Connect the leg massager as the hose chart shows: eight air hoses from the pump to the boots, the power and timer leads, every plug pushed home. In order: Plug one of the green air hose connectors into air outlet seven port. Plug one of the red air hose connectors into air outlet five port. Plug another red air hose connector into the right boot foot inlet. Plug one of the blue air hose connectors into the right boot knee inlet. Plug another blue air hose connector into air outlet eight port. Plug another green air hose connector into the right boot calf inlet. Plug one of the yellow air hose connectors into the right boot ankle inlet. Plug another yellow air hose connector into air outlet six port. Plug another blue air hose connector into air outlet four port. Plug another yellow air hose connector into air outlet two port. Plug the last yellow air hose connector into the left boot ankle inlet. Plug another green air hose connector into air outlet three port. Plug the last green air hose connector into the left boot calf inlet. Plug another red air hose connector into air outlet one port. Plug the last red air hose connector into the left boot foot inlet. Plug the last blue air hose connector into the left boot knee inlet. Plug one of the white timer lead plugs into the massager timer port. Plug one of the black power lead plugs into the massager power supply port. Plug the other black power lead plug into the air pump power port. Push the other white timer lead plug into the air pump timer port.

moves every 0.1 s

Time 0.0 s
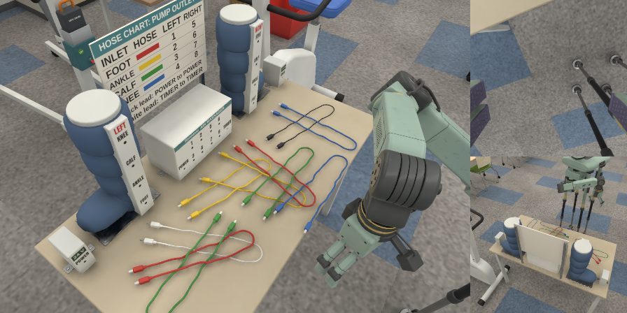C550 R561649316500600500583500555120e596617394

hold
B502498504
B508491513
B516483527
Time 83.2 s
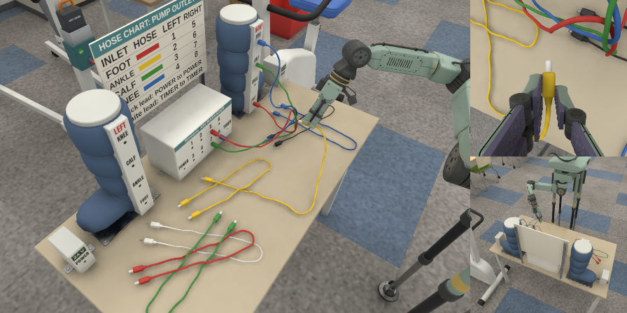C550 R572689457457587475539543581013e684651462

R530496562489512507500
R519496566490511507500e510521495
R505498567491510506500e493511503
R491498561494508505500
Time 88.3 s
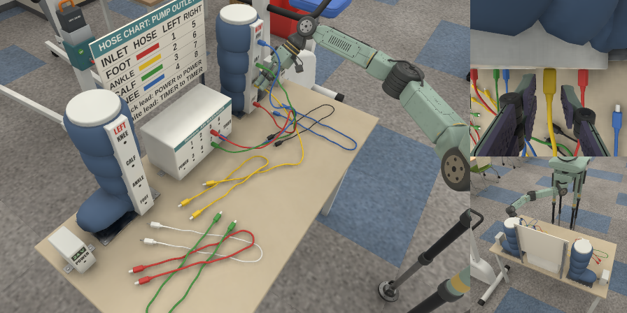C550 R533691505441575470546561564027e638657466

R523496487e535502504
R537494481e553501503
R548492474e563503500
R555491470e567505495
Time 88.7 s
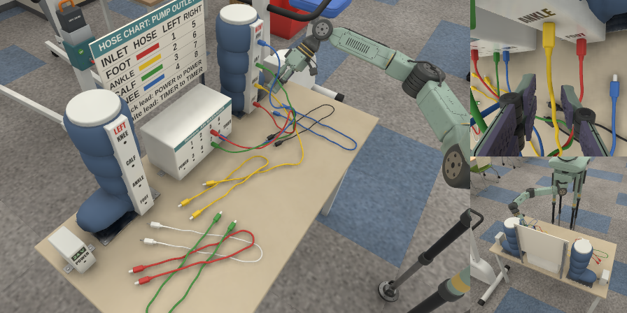C550 R547689497441575471546561564027e658658467

R557490468e565504490
R557490468499499500500e563501485
R558491468e560503481
R552492469499498499500e551503480
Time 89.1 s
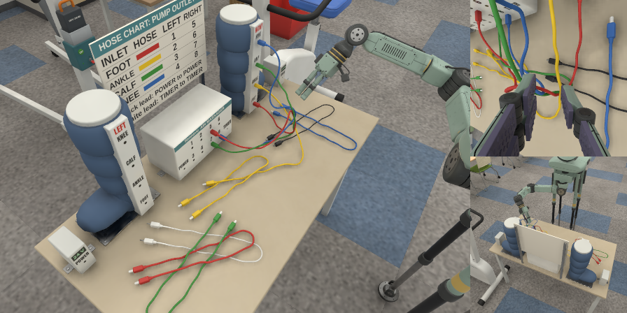C550 R571685484441575471546561565027e685660461

R542492470500497499500e541501481
R523496470501495498500e522497489
R499499468503492496500e501491500
R476503463506488494500e478485512
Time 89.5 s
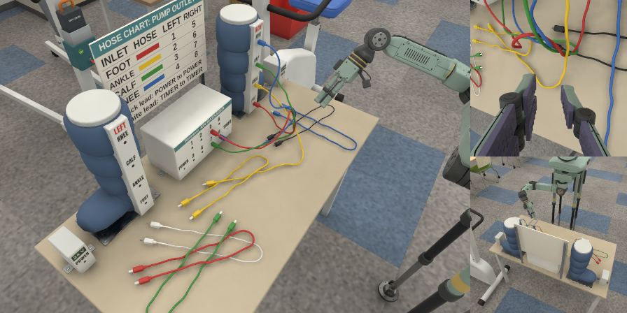C550 R581683471444577470544558569027e696658456

R460505458508485493500e460481519
R453507456510484493500e450479520
R450507454511484494500e443477518
R450507454511484495500e438479514
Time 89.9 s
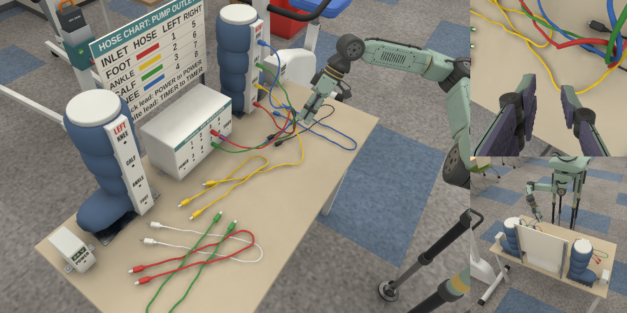C550 R562686453459587471531543585027e676650464

R451506455511484496500e435480509
R451507454512484497500e433482504
R451507454512484497500e431482498
R450506453512484498500e427482491
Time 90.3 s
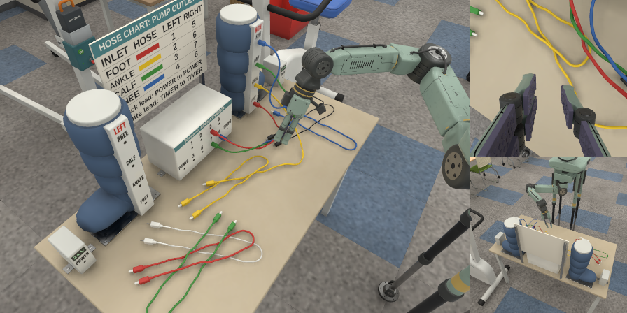C550 R541689433471593477511527596027e647641466

R451507455512485499500e430485485
R451507455512485500500e431486479
R452508457512485500500e434490474
R453511465511487500500e440497472
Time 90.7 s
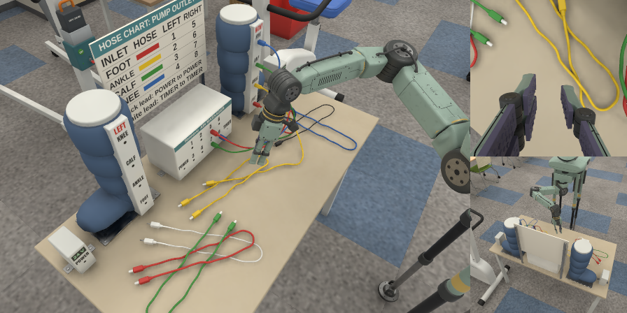C550 R521692414477597488490510599027e617636458

R453515477509489501500e448504473
R455520494506493502500e460511478
R459525511503496502500e471516484
R464526520e479518488
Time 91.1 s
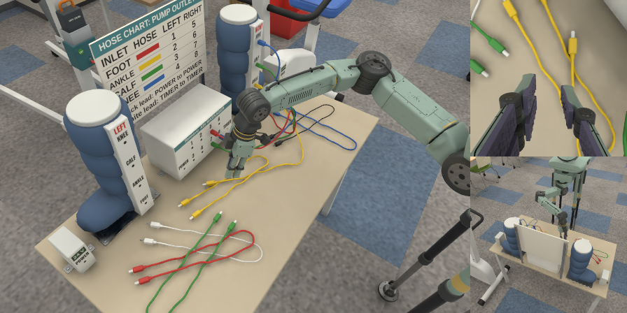C550 R502700410478597495478500598027e599639448

R470524521
R478518517
R488511512
R494505507
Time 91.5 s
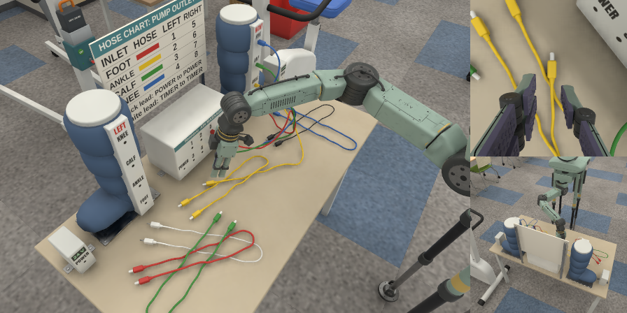C550 R492707416478597495478500597027e593645444

R498502503
hold
hold
hold
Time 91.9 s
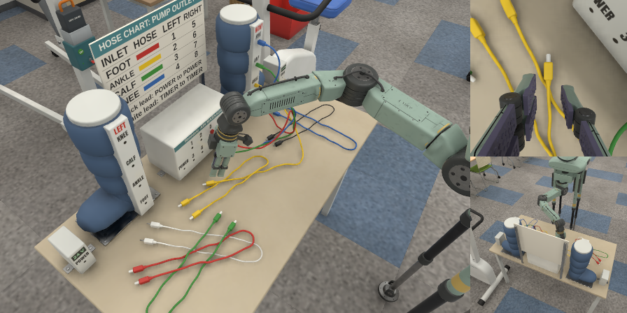C550 R492708417477597495478500598027e593646444

R498501500501500496494
R496503499502500492500
R493510498503500487500
R492517499504500484500
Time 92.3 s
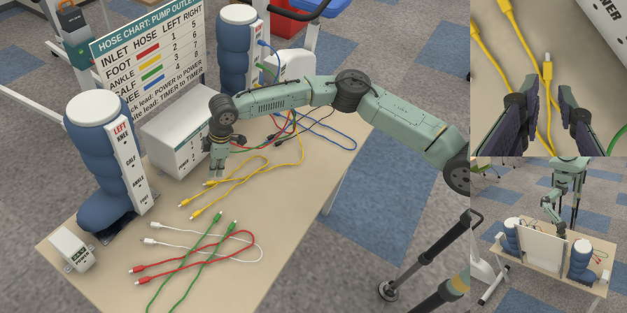C550 R490711417491600498478500597021e586646438

R493523498503500487500
R497526499502500493500
R500525501e493509492
R500520501501500500500e497507498
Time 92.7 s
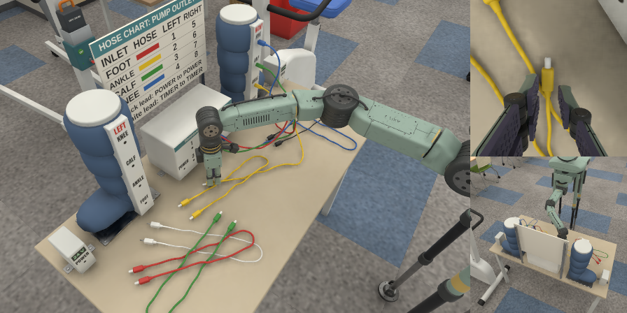C550 R488721417501600500478500597021e577652428

R499511500
R499505501
R499502506
R498501510
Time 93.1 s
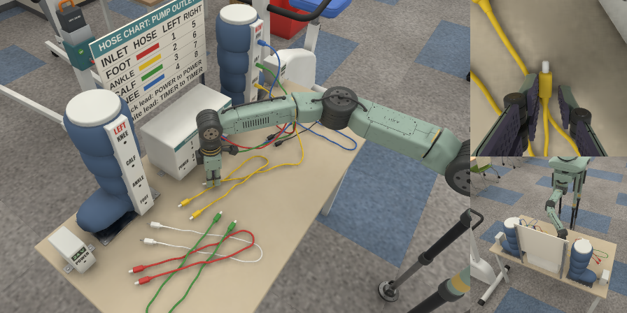C550 R488723418500600500478500597021e577653428

R497500511
R498500510
R499500506500500503500
R500500503499500507500
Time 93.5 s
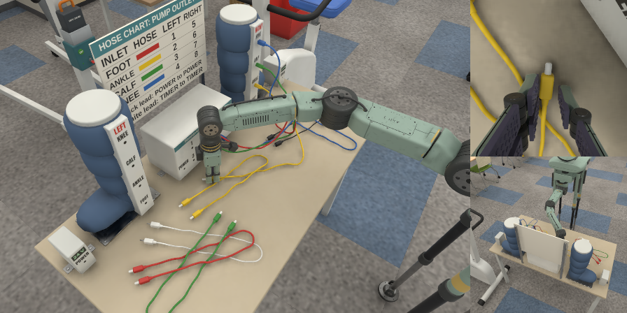C550 R487723421497600500478499597021e578654428

R502501500497500513500
R503501499496500517500e535497540
R503501499496500515500
R502503499497500509500
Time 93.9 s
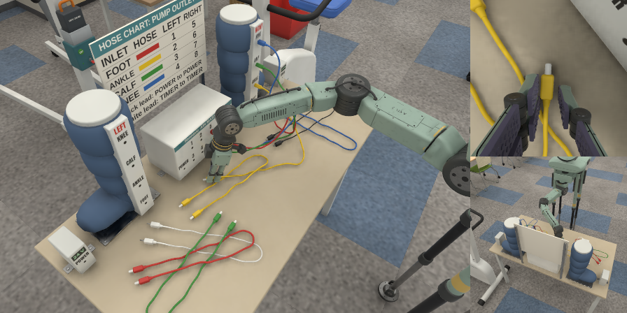C550 R488723421477597496478499598021e589653442

R501504499498500504500
hold
hold
hold
R501503501500501499500
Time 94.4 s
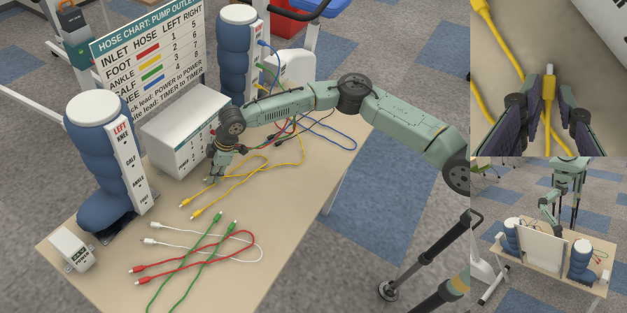C550 R488723421475597494478500598020e591653444

R503504501501502499500
R504504501501503499500
R504504502500503498500
R503503502500502498500
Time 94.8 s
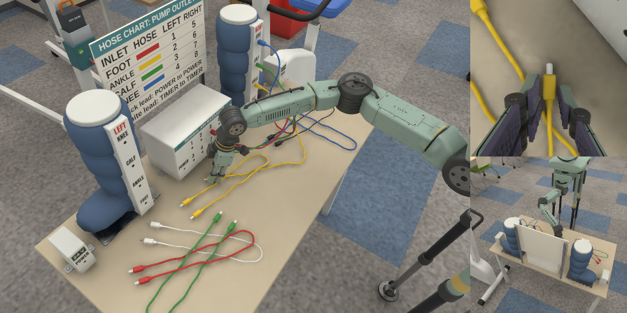C550 R489723421476597495481500598020e592653444

hold
hold
hold
R502503501
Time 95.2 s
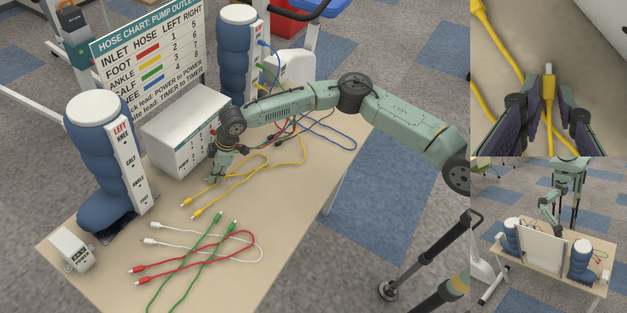C550 R490723421477597495482500598020e592653444

R503503501
R503503502501499499500
R503503502
hold
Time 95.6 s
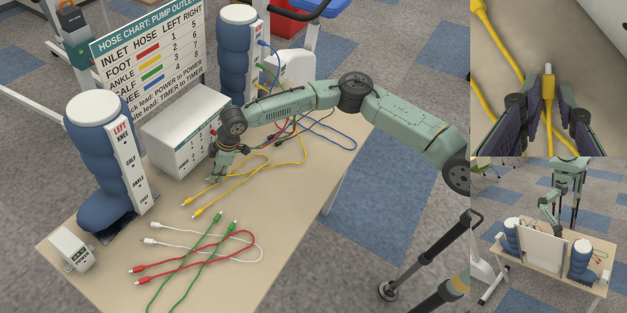C550 R491723422477597496481500598020e592653445

R502504501500500499500
hold
hold
R502503501
R503503501
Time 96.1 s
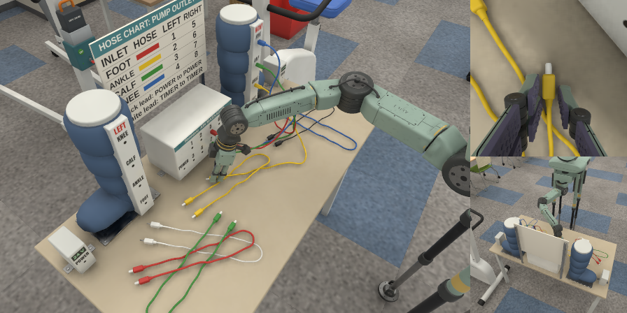C550 R491723422477597496481500598020e592653445

R503503502
R503503502500499499500
hold
hold
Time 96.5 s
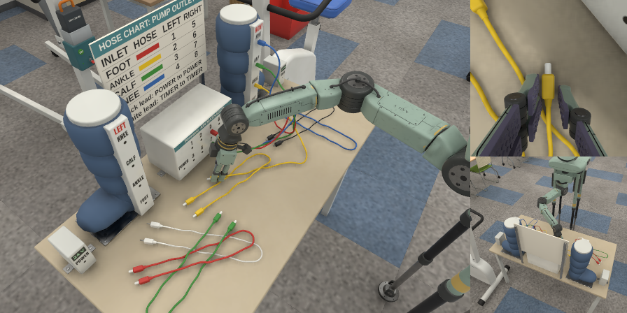C550 R492723422478597495480500598020e593653445

hold
R502504501
R503504501
R503503501
R503503501
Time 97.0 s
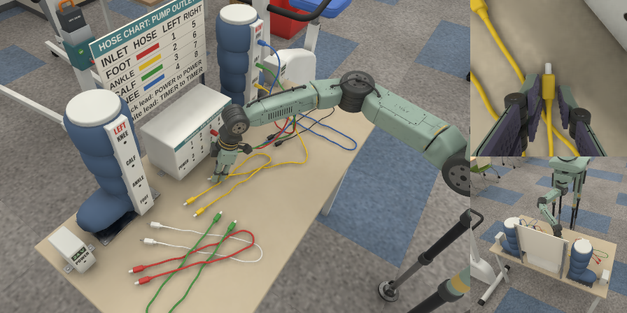C550 R492723422478597495480500598020e593653446

hold
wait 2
R501502501
R501501501
R502500501
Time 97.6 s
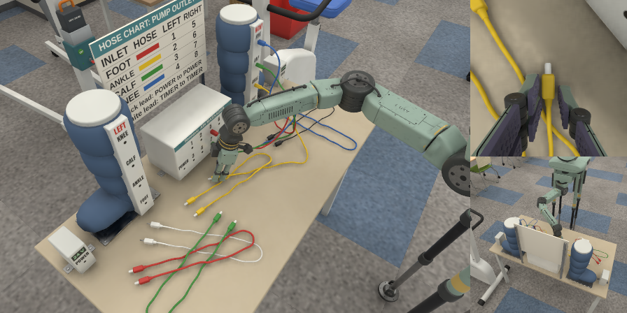C550 R493723422478597495480500598020e594653446

R503501501
R503502501
R501503500
hold
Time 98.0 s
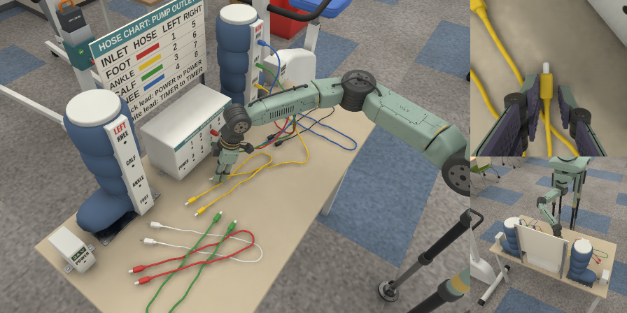C550 R494723423478597495480500598021e595653447

hold
R500504500
hold
R500503500501500500485
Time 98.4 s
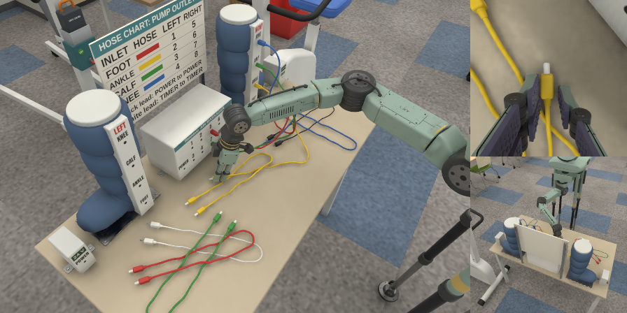C550 R494723422478597495480500598021e594653447

hold
hold
hold
hold
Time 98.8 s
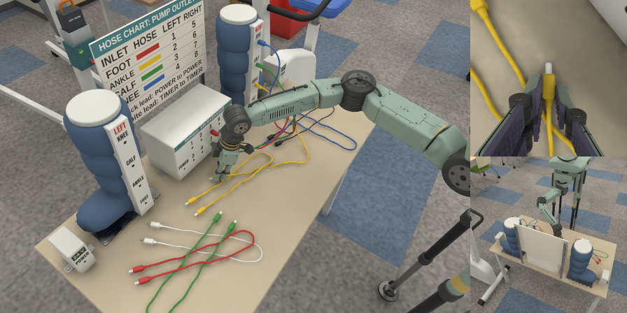C550 R494723422478597496480500598014e594653446

hold
hold
R500501501
R500497501
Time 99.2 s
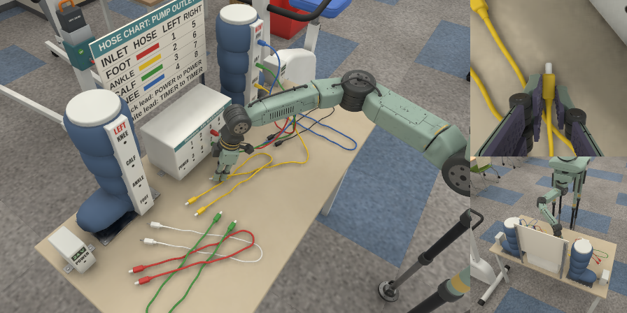C550 R494723422478597496480500598013e594653447

R500483502
R500465502500501500500e502480500
R504453507500507500500e506472502
R509449515500514501500e515471507
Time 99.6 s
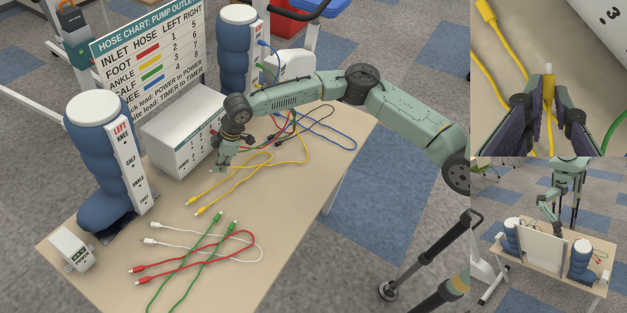C550 R494710424477597497484499599013e596645447

R517459529500523502500e522473512
R523472540500532502500e528477515
R524489546500538502500e528483514
R522501546500537503500e522489511
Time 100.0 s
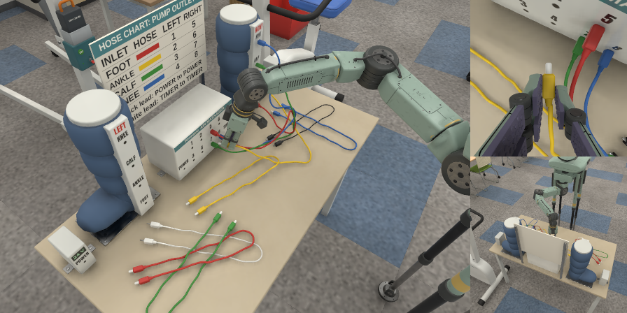C550 R503698439475597507527500596013e607636453

R512506543501531502500
R499504538501522501500
R491502526501512500500
R490502515501505500500
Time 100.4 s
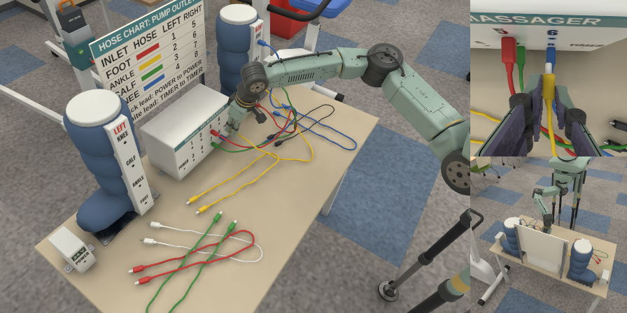C550 R504699454477596516558500582013e608636454

R494501506
hold
hold
hold
hold
